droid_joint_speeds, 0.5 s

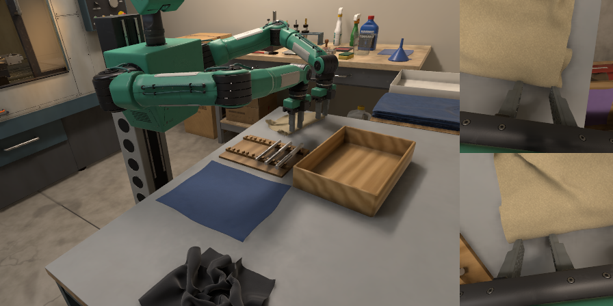R joints 94 -7 -98 75 -84 83 -78, 541 180 30, 0 -1 -100, 35 94 -1, 38. L joints 108 54 -117 98 99 -76 21, 601 343 30, 0 -1 -100, 35 94 0, 40. Torso joints 498. Base. Camera 858 -877 514, -45 76 -48, 87 48 -6

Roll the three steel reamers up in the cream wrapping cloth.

[0.06, 0.00, 0.05, 0.01, 0.04, 0.05, 0.01, 0.64, 0.10, 0.01, -0.02, 0.02, 0.05, -0.06, -0.01, 0.64, -0.002, 0.000, 0.000, 0.000]
